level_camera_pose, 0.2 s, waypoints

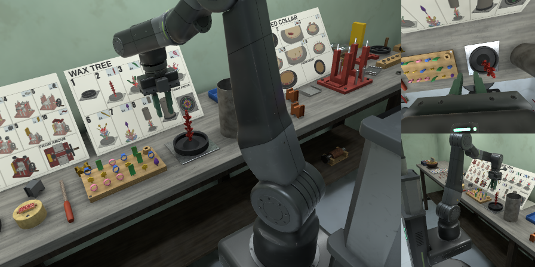R -153 428 801, 3 100 -5, 90 0 44, 25. Base. Camera 584, -6 54 84, 99 10 0
R462607450503600495590500544025 B500500500

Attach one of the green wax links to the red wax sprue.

R448614446505599488592500539025
